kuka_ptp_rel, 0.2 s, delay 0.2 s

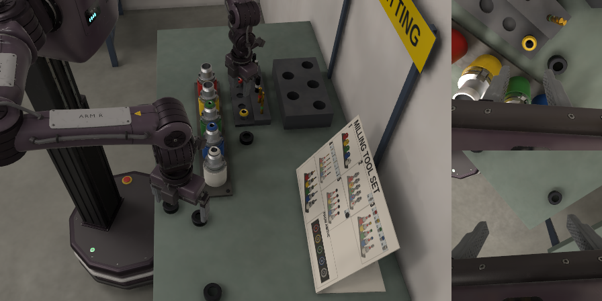R joints 97 67 -108 101 -79 1 45, 454 -359 311, -1 0 -100, 98 -20 -1, 110. L joints 84 40 -120 92 -56 -6 15, 459 220 164, 0 0 -100, 81 -59 0, 47. Torso joints 921. Base. Camera 696 -850 1174, -17 61 -78, 97 25 -1

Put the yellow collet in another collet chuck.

R: PTP_REL {A1 0.29, A2 0.07, A3 0.13, A4 0.12, A5 -0.37, A6 0.15, A7 0.05}
L: PTP_REL {A1 1.11, A2 -0.09, A3 -1.22, A4 0.62, A5 0.65, A6 0.19, A7 0.13}
SET_torso({t1 -2.6})
